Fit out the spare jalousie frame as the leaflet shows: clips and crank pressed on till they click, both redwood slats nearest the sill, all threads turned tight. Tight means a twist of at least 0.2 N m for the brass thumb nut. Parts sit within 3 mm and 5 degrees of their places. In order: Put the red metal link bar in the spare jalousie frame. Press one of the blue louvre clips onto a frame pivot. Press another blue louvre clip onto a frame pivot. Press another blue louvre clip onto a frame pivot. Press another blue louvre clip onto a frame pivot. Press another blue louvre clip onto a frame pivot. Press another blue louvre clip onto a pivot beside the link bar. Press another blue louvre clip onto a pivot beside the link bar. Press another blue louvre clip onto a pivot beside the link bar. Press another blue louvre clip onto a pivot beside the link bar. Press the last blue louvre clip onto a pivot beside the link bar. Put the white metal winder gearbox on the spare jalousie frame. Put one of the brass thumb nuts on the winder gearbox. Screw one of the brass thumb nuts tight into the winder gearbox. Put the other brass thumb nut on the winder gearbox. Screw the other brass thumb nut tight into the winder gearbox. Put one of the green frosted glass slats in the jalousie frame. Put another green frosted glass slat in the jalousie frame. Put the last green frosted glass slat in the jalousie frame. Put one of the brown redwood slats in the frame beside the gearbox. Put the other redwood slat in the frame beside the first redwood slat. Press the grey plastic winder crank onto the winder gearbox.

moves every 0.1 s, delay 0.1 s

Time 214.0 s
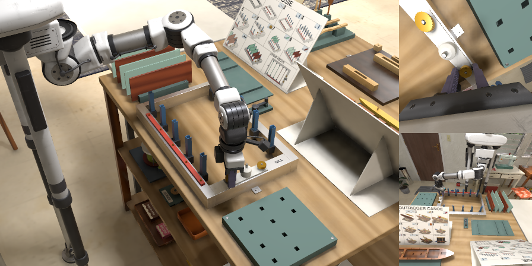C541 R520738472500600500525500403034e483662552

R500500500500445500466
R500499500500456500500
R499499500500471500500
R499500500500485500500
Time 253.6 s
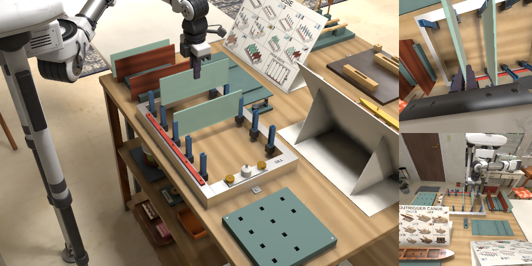C541 R494704552500600499551499414006e427649612

R499515500
R499519499
R500521499
R500521499
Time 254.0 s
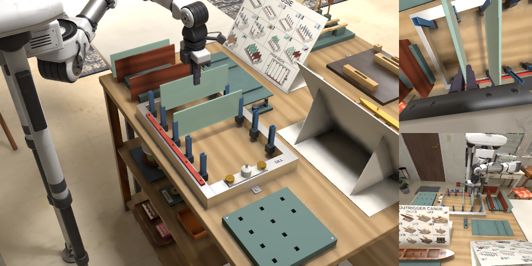C541 R494711552500600499551499414006e427652613

R500520499
R500516499
R500512499
R500508500
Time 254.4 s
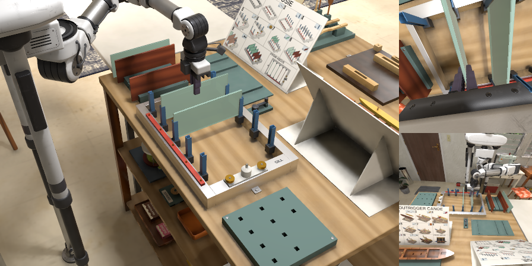C541 R494719552500600500551500414006e429656614

R500506500
hold
hold
R500501499500500500510
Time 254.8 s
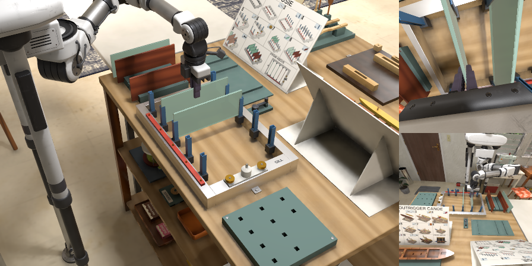C541 R494722552500600500551500414006e429657614

hold
hold
hold
R500501500
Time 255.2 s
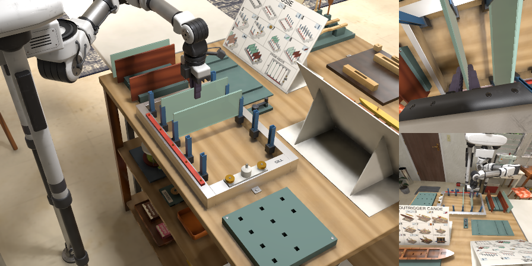C541 R494722552500600500551500414016e429657614

hold
R500497500
R500484500
R500468501
